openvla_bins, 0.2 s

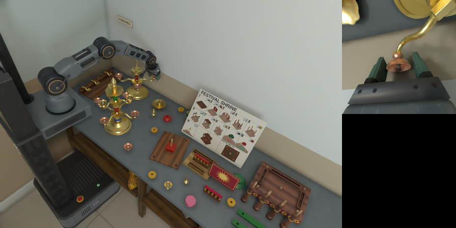R -119 -278 1638, 12 49 87, -79 -48 38, 61. Base. Camera 1879, 9 -71 -70

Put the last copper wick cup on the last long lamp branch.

129 119 119 128 128 128 165 128 128 128
